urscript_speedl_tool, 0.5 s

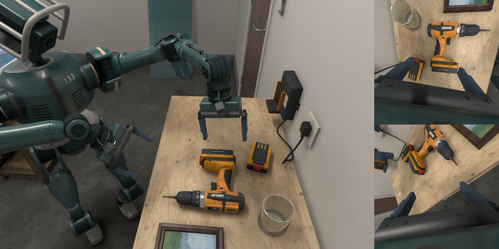R -160 551 494, 67 73 13, -40 50 -77, 110. L 97 500 527, 14 97 -22, -94 20 28, 110. Camera 695, -2 65 76, 100 3 0

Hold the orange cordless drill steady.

speedl(in_tool([-0.039, -0.050, 0.002, 0.34, -0.02, 0.64]), a=5) # right
rq_move(0) # right
speedl(in_tool([0.000, 0.000, 0.000, 0.00, 0.00, 0.00]), a=5) # left
rq_move(0) # left
